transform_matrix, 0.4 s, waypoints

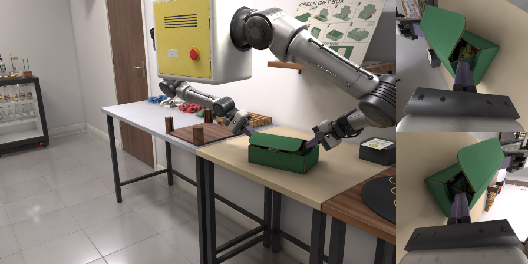R 311 -243 113, -13 79 -60, -10 59 80, 0. L 271 -4 113, 15 -79 -59, -10 58 -81, 0. Base. Camera -805 -851 540, 64 71 -29, 73 -68 -4
right matrix: -0.987 -0.104 -0.125 0.311 -0.162 0.587 0.793 -0.243 -0.009 0.803 -0.596 0.113; gripper: 0.000
left matrix: -0.985 -0.097 0.146 0.271 -0.175 0.583 -0.793 -0.004 -0.008 -0.806 -0.591 0.113; gripper: 0.000
base: 0.000 0.000 0.000

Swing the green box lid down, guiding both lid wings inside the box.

right matrix: -0.986 -0.100 -0.135 0.322 -0.168 0.583 0.795 -0.236 0.000 0.806 -0.592 0.134
left matrix: -0.986 -0.098 0.138 0.283 -0.169 0.580 -0.797 -0.004 -0.002 -0.808 -0.589 0.135
